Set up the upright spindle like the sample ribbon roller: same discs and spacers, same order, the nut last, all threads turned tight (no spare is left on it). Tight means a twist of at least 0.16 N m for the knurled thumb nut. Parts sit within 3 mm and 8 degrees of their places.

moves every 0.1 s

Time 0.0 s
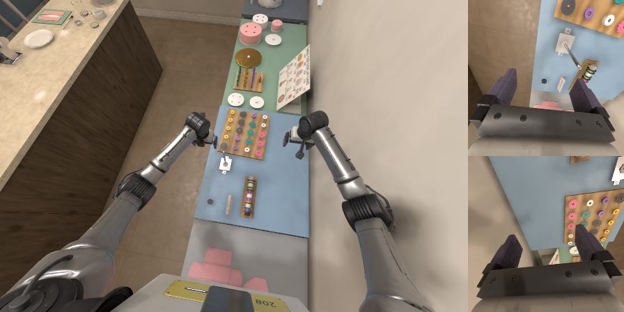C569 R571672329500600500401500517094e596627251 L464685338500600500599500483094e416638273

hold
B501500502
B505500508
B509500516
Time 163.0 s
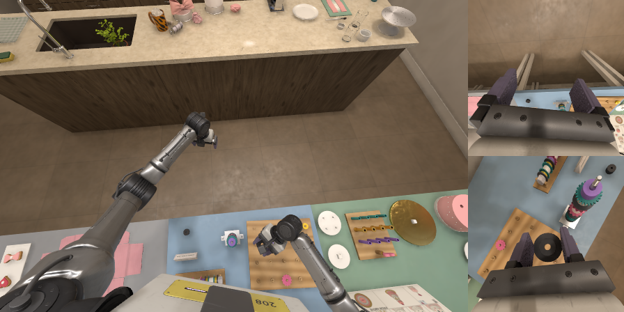C569 R528699223450574455433500575047e588653173 L465688338500600500599500485094e418642272

R453476503502500498500
R453480503502500499500
R454489503501500499500
R457498502
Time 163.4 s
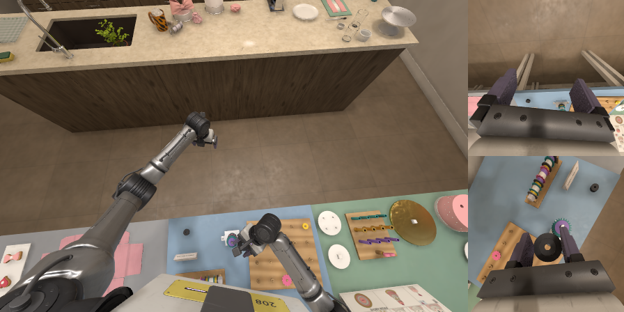C569 R505689224453577457433500575047e574658177 L465688338500600500599500485094e418641272

R469505502
R482509501
R493507500
hold
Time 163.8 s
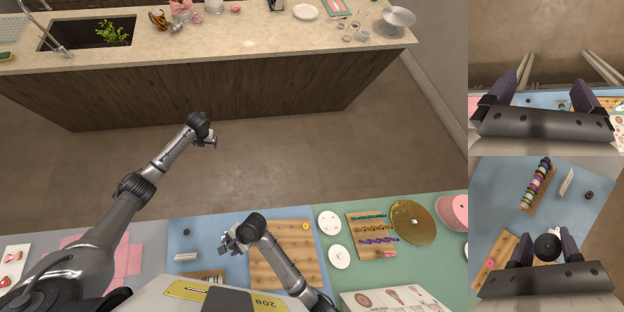C569 R495692225453577457433500574047e566660179 L465688338500600500599500485094e418641272

hold
R501505500
R501510500501500500500
R499510498
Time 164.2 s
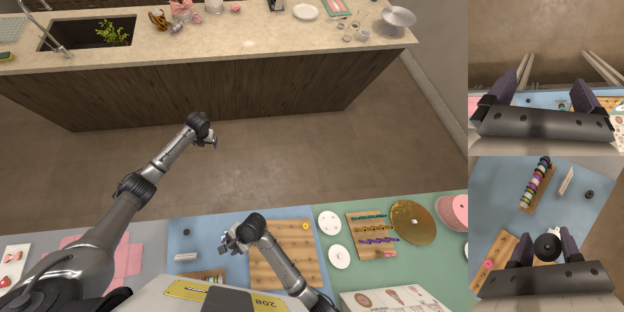C569 R495694225453577458433500575047e567660179 L465688338500600500599500485094e418641272

R497507497
R497506498
R499506499499500501500
R502503501494500506500
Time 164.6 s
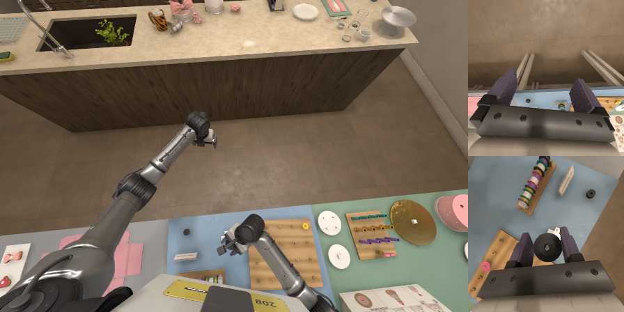C569 R495697224452577458433500574047e566660178 L465688338500600500599500485094e418641272

R503501503490500511500
R503501504490500511500
R502500503492500509510
R502500501495500506508
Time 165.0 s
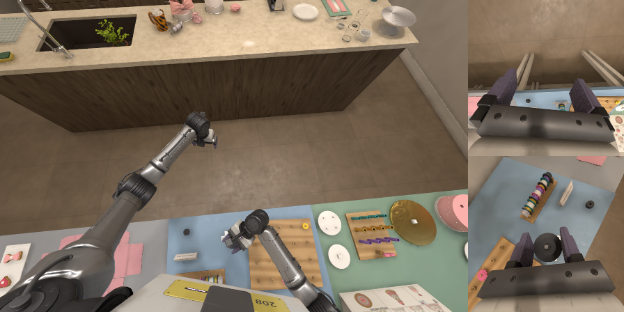C569 R496697225442562448433500575047e566660180 L465688338500600500599500485094e418641272

hold
hold
hold
hold
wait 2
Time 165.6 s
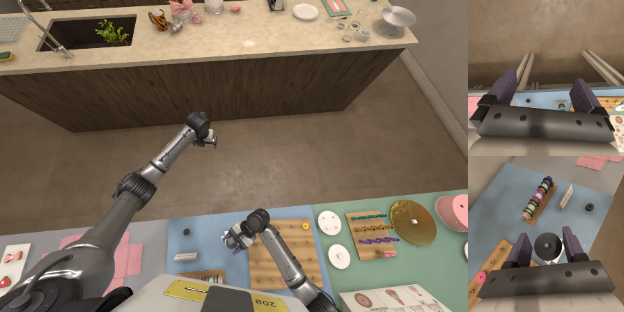C569 R496697225440560447433500575055e567660181 L465688338500600500599500485094e418641272

R500497500502500498500
R500493501504500496500
R501489501506500493500
R501486501507500491500
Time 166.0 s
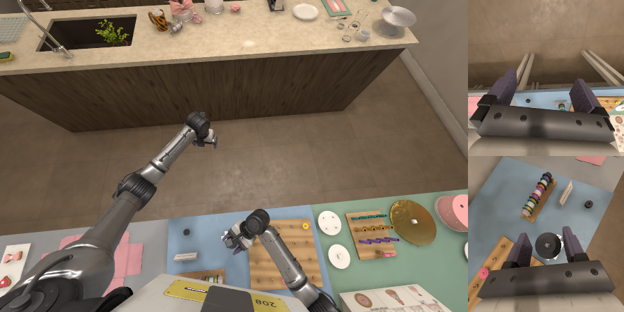C569 R496695225444567451433499575055e567660180 L465688338500600500599500485094e418641272

R501485501508500491500
R501485501508500492500
R501488501506500493500
R501492501504500495500
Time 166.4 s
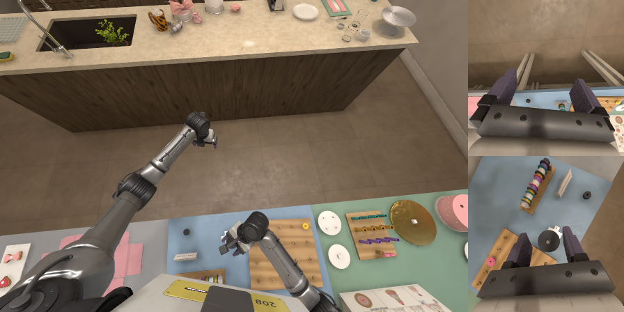C569 R497688226453578459433500575055e568660180 L465688338500600500599500485094e418641272

R500496501
R500499500501500499500
hold
hold
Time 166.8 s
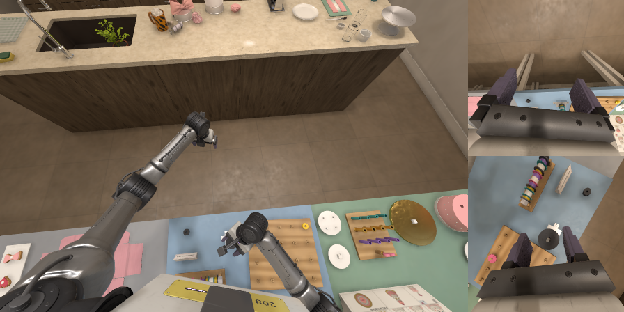C569 R497687226455580461434499575055e567660180 L465688338500600500599500485094e418641272

B500501500
B498507500
B495519500
B492533499
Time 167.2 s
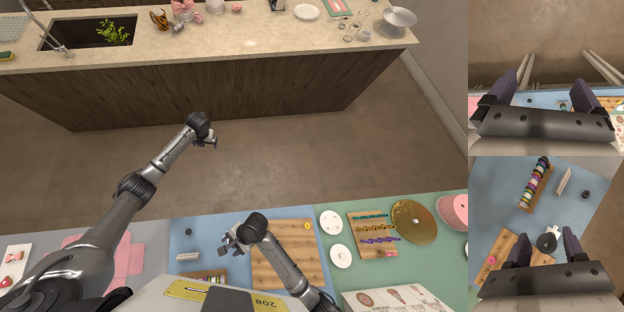C569 R498682230455580460433500574055e568654185 L466682342500600500599500485094e418636275

B489545499
B487553499
B486557499
B485558499
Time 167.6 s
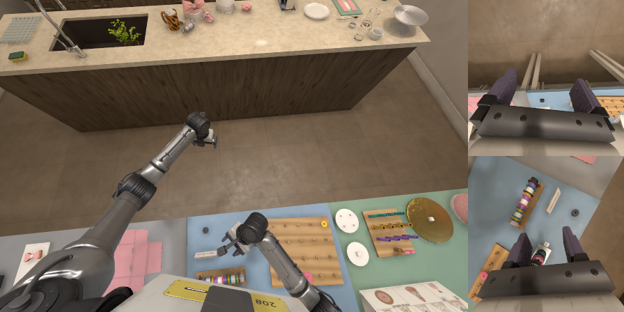C570 R491688222455580461434499575055e565661177 L459689335500600500599500485094e415642268

B486556499
B488550499
B489541499
B492529499
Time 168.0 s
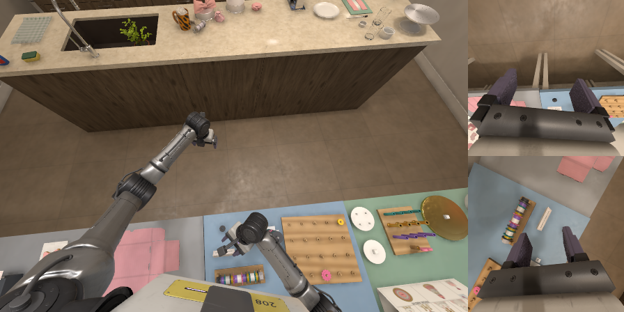C569 R497690226455580460433499574055e570663181 L465691338500600500599500486094e420644271

B496516499
hold
R503500500
hold
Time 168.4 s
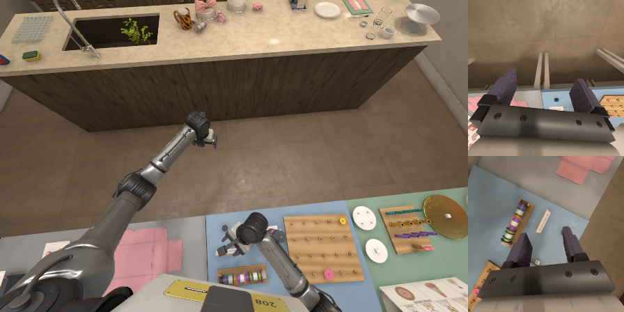C569 R498686225455580460433500575055e568659179 L466687337500600500599500485094e418640270

hold
hold
hold
R500505501502493498500
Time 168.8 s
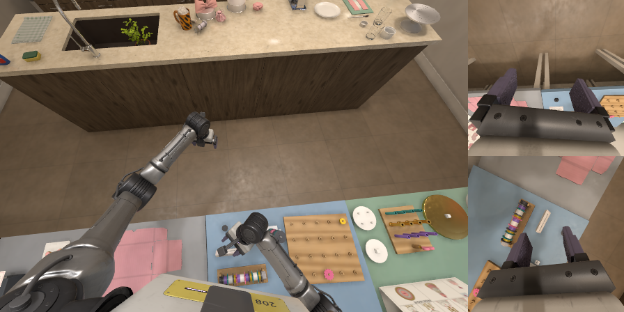C569 R497686225455580460433500575055e568659179 L465687337500600500599500485094e418640270

R499512502505484495500
R498520505510473493500
R498526506513465492500
R497529508516460492500
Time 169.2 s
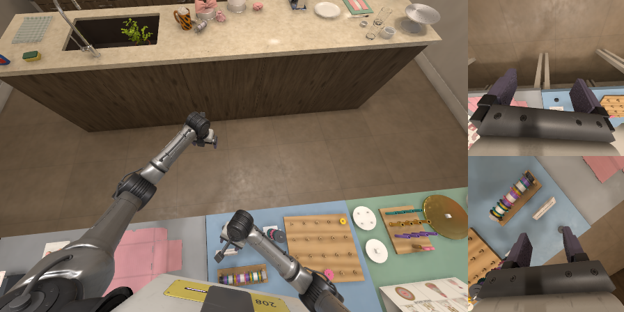C569 R497694226479589459410499544055e569660192 L465687337500600500599500485094e418640270

R496530509518457495500
R495530509518456498500
R495531510517456501500
R493531510514455503500
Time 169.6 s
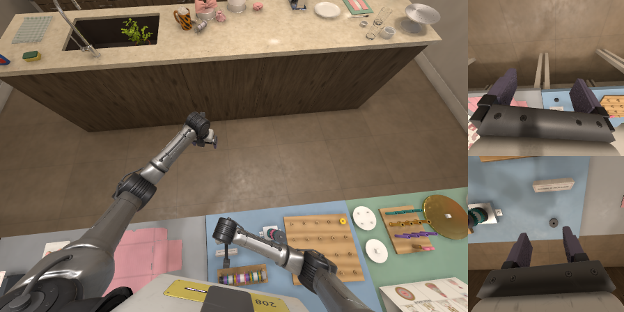C569 R495708230504598480402500479055e569660209 L465687337500600500599500485094e418640270

R493531510510454504497e500494533
R492531509507454505500e498493533
R491532509505454505500
R490532508503453505500
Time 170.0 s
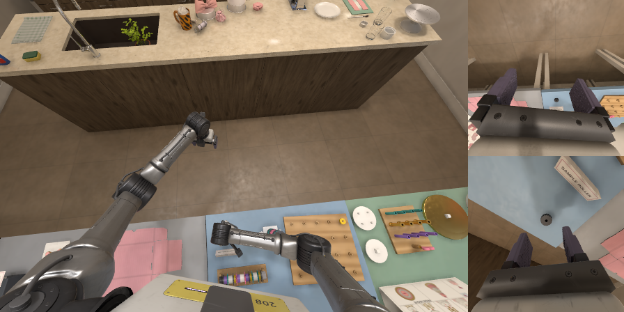C569 R490724235505600498447500415052e567657223 L465687337500600500599500485094e418640270

R491532507502454505500
R493532506501464504500
R495532504500475503500
R497524501500487502500
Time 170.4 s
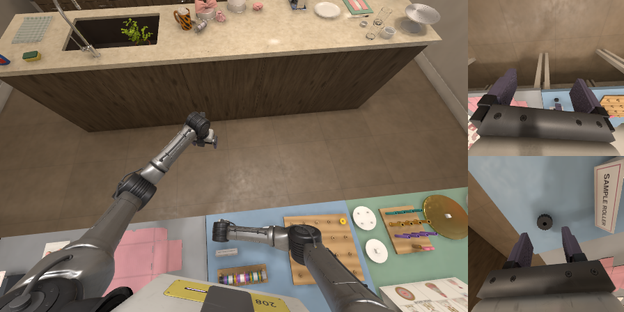C569 R488738237500600500493500400052e561655230 L465687337500600500599500485094e418640270

R500516500
R500508499
R500502500500500500500
hold
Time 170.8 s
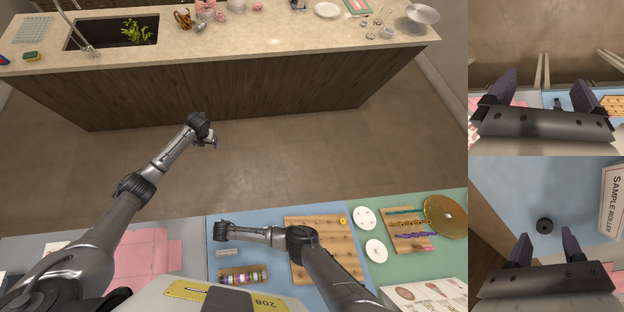C569 R488741237500600500494500400052e559656229 L465687337500600500599500485094e418640270

hold
hold
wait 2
R501508500
R502515500
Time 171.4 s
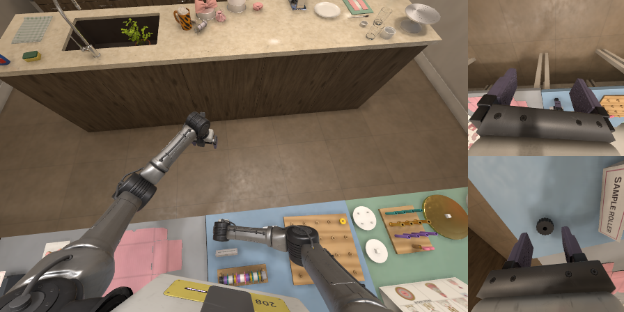C569 R488743237500600500494500400052e559656229 L465687337500600500599500485094e418640270

R502519499
R502519500e490501499
R501514501
R500509501
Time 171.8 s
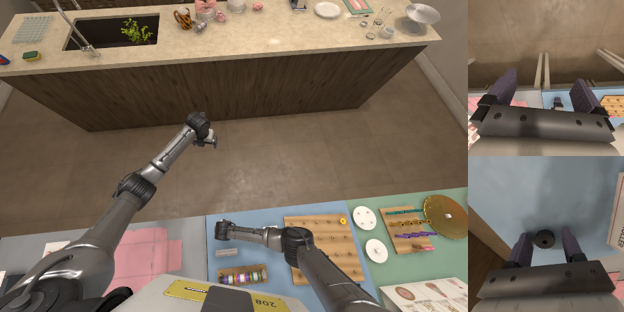C569 R489750237500600500494500400052e555656228 L465687337500600500599500485094e418640270

hold
hold
hold
R501500501500500500477
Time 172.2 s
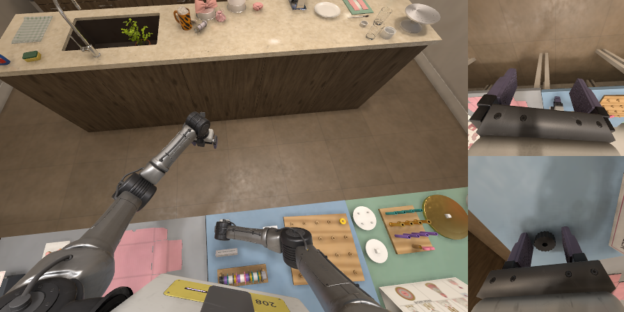C569 R489751237500600500494500400052e554656228 L465687337500600500599500485094e418640270

R500500500
R500500500
hold
hold
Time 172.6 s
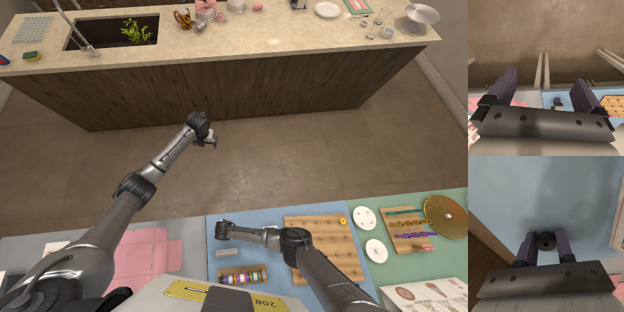C569 R489751237500600500494500400033e554656228 L465687337500600500599500485094e418640270

hold
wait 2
R500491500
R501479500500499500500
R505467500500491500500
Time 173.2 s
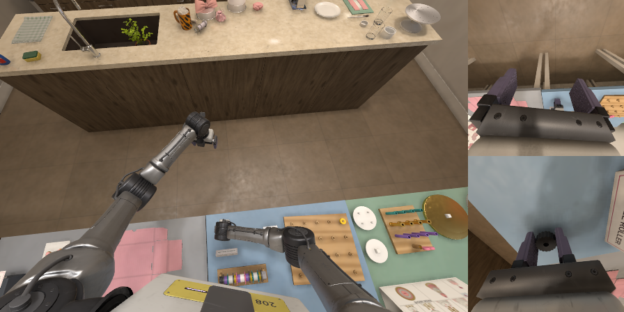C569 R489747237500600500495500400033e557656229 L465687337500600500599500485094e418640270

R511459500500481500500
R520457499500467499500e533482531
R526459498500455499500e533475539
R529459498499450500500e531471541
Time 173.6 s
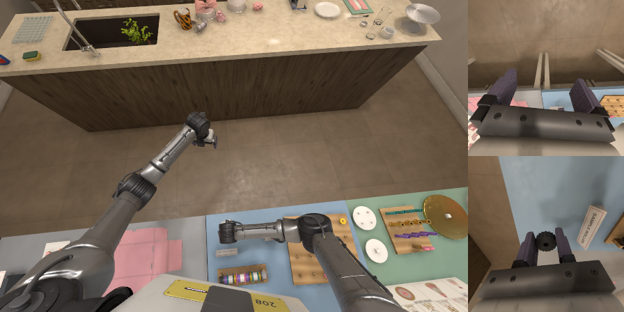C569 R496729237500600501540501409033e571649241 L465687337500600500599500485094e418640270

R530459497499450500500e527467541
R530460497500450499500
R529460497500449499500
R530459497499449499500e519461533
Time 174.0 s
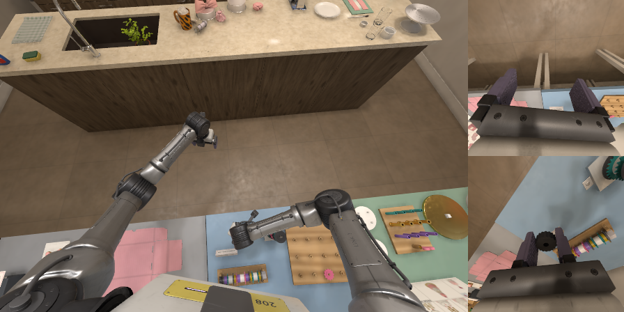C569 R509711235500600501592501461033e581633258 L465687337500600500599500485094e418640270

R530459497499449499500e525467520
R530460497499449499500e530473509
R531461497500450500500e533474503
R534464497500451500500e539476495
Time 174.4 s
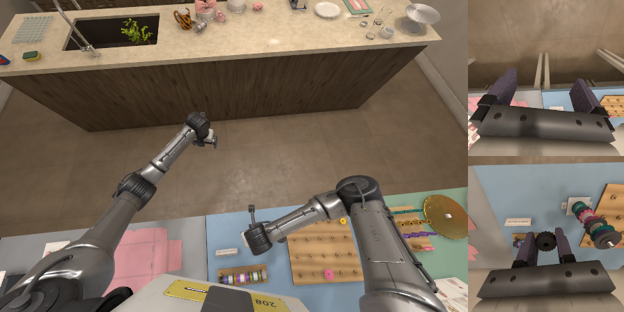C569 R522693234500600500593500536033e594620264 L465687337500600500599500485094e418640270

R538469497500453500500e545478486
R542478496500457500500e549479477
R544486496500463500500e550480469
R543493496500470500500e547481463
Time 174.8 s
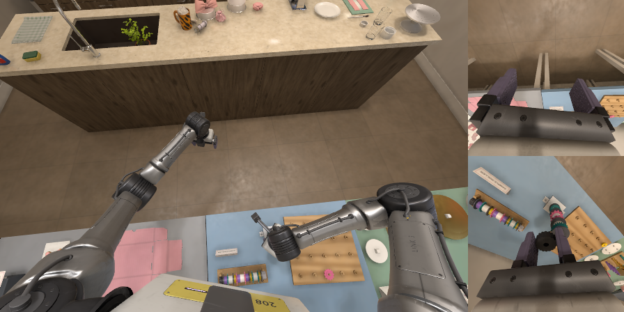C569 R540682232499600500553500585033e615611255 L465687337500600500599500485094e418640270

R539500496500477499500e538480470
R526507498500486499500e520487484
R511511500500493500500
R502508500
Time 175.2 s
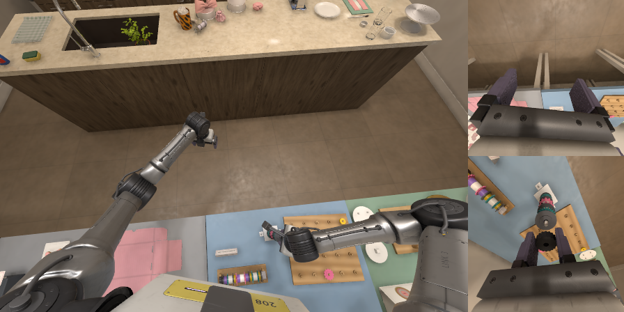C569 R552684232500600500532500595033e625605246 L465687337500600500599500485094e418640270

hold
R500500500
hold
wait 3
R500505500
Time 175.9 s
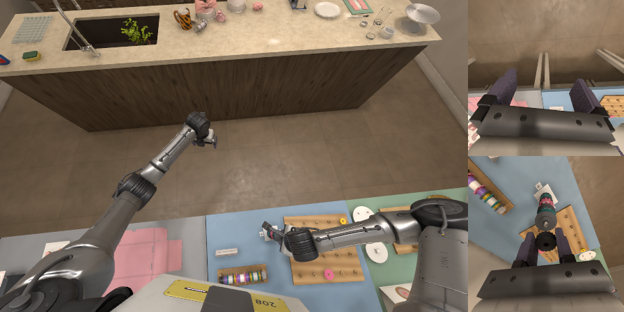C569 R552685231500600500531500595033e625605246 L465686337500600500599500485094e418640270

R499509500
R499513500
R500514500
R500513500
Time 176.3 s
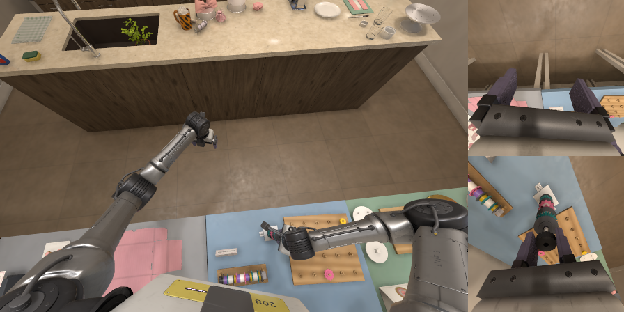C569 R552691231500600500531500595033e624608246 L465686337500600500599500485094e418640270

R500511500
R500508500
R500505500
R500504500
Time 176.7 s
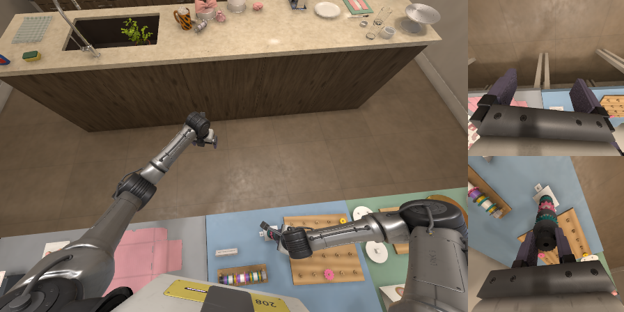C569 R551694231500600500531500595033e623610246 L465686337500600500599500485094e418640270

R500503500
hold
hold
R500502500
R500503500
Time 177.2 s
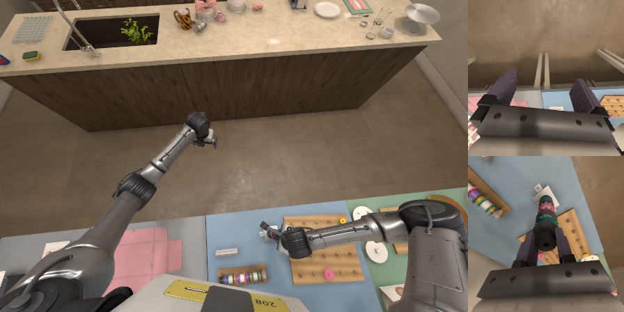C569 R552695231500600500531500595033e622610246 L465687337500600500599500485094e418640270

R500503500
R500502500500502500500
R500501500500512500500
R500502500500525500500
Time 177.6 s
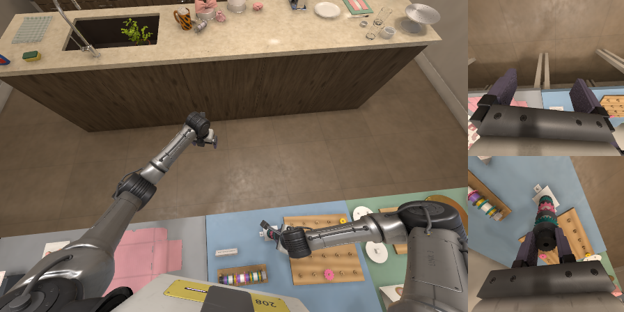C569 R551696232500600500535500594033e623611244 L465686337500600500599500485094e418640270

R500502500500539500500
R500502500500551500500
R501502500500557500500
R501502500500558500500
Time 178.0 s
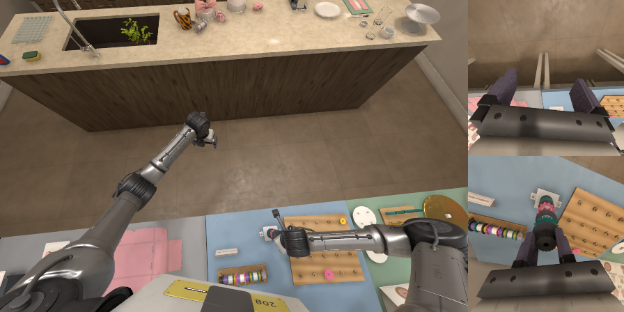C569 R551696232500600500589500546033e626616233 L465687337500600500599500485094e418640270

R501502500500558500500
R500502499500557500500
R500502499500557500500
R501502500500557500500
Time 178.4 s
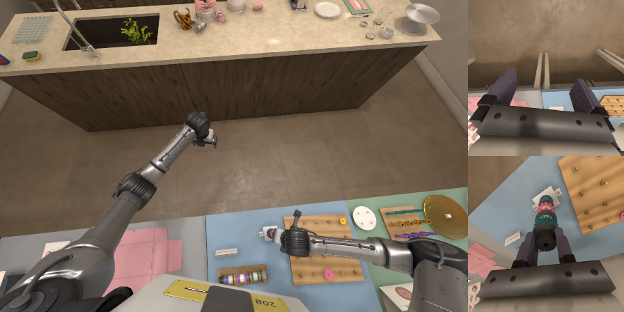C569 R552696232500600500593500463033e628621221 L465687337500600500599500485094e418640270

R501502500500558500500
R501502499500558500500
R500502499500557500500
R500502499500557500500
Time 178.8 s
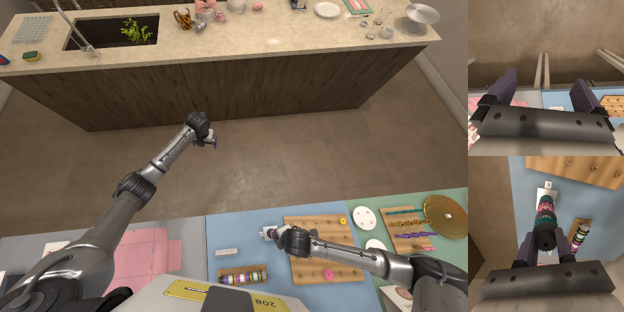C569 R552696232500600500532500405033e627625211 L465687337500600500599500485094e418640270

R500502499500558500500e496508480
R500502499500558500500
R500502500500558500500
R500502499500557500500
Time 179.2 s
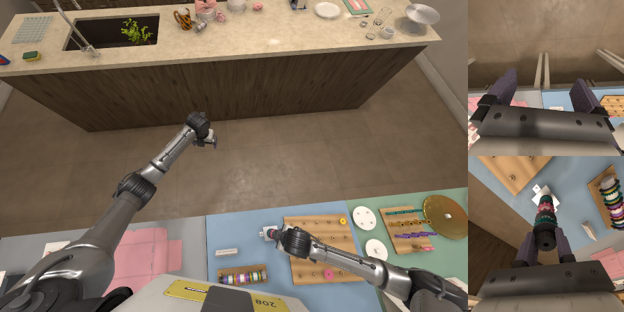C569 R552696231500600500449500414033e625629202 L465687337500600500599500485094e418640270

R500502499500557500500
R500502500500558500500
R500502500500558500500
R500502499500558500500e489510477
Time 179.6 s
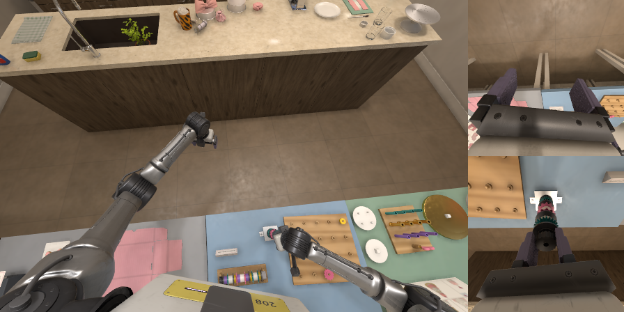C569 R552696231500600500404500472033e621634191 L465687337500600500599500485094e418640270

R499502499500557500500
R499502500500557500500
R499502500500558500500
R500502500500558500500
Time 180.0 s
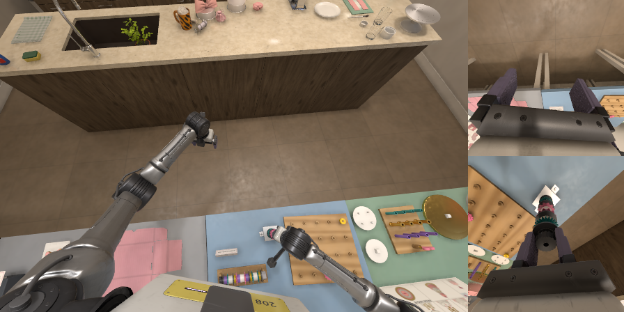C569 R552696231500600500423500564033e614639180 L465686337500600500599500485094e418640270

R500502500500557500500e475510470
R500502500500557500500
R500502500500558500500
R500502500500556500500e462512470
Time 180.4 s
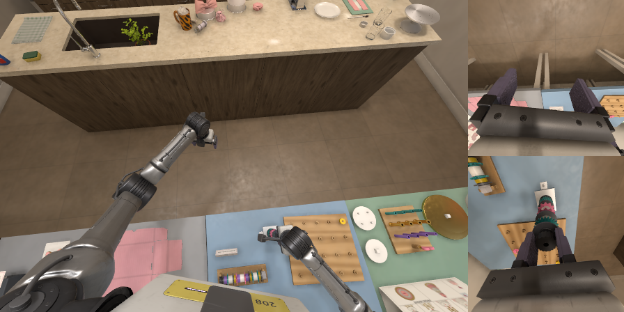C569 R552696232500600500487500599033e601644167 L465687337500600500599500485094e418640270

R500502500500546500500
R500502500500533500510
R500502499500518500509
hold
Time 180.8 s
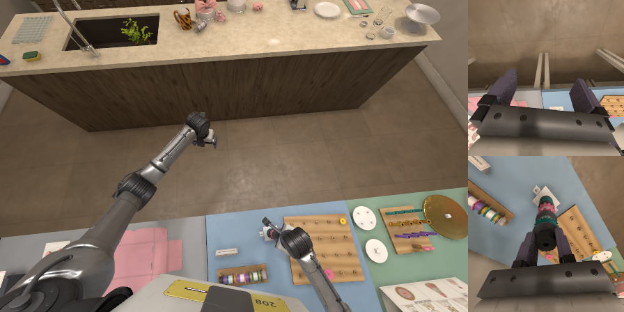C569 R551696232500600500547500588033e589647159 L465687337500600500599500485094e418640270

hold
hold
hold
hold
hold
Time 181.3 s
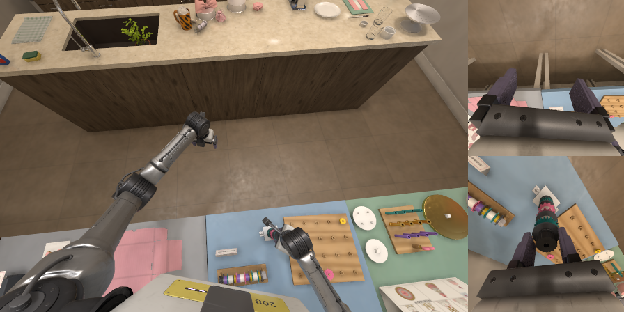C569 R552697231500600500547500588042e589646159 L465687337500600500599500485094e418640270

R500499500500488500500e513498507
R500499500500474500500
R501500501501460500500
R500500501500450500500e539489529
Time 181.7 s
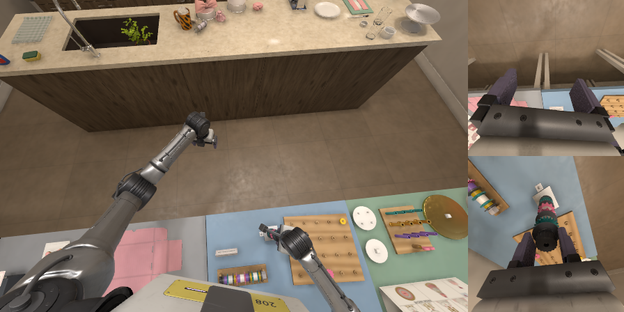C569 R551696231500600500513500599042e598644164 L465686337500600500599500485094e418640270

R501499500500445500500
R501499500500444500500
R500500499500443500500
R500500500500443500500
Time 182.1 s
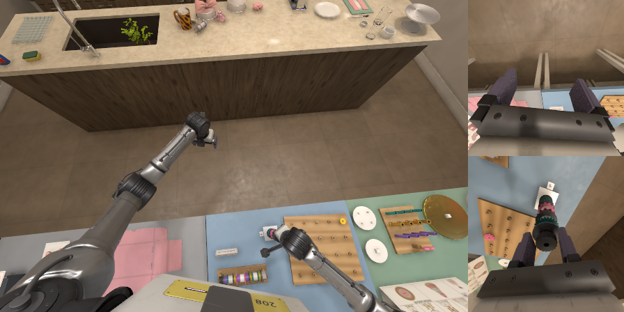C569 R552696231500600500442500582042e612639178 L465687337500600500599500485094e418640270

R500500501499444500500e522488531
R500500500499444500500
R500500500500444500500
R500500500500443501500
